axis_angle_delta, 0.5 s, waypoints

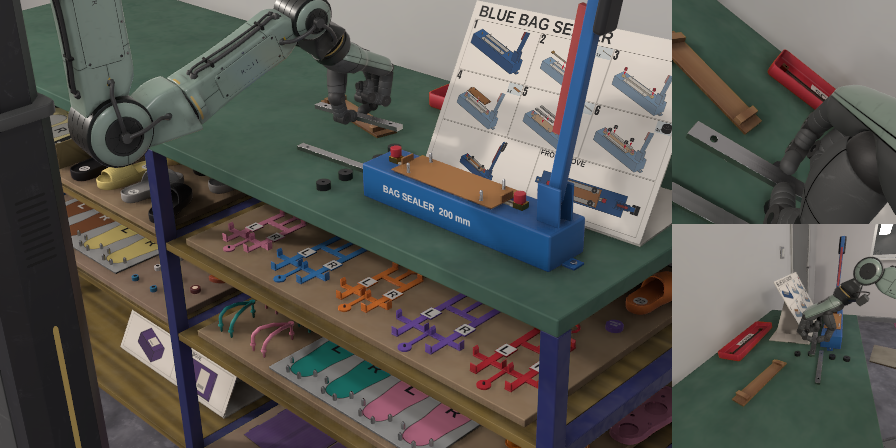R 539 -32 77, 5 2 -100, 100 1 5, 3, tips 22 40 128, 25 69 131, 8 54 76, -13 51 67. Base. Camera -673 -1318 795, 59 66 -46, 73 -68 -5

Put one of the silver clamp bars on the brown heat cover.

position: -1.9 -19.5 2.1; rotation: 0.17 0.22 -0.96 2.8; gripper: 0.0; thumb: 0.1 0.9 -0.4; index: 0.2 -0.9 -0.5; middle: 0.0 0.0 0.0; ring: 0.0 -0.1 0.0
base: 0.0 0.0 0.0
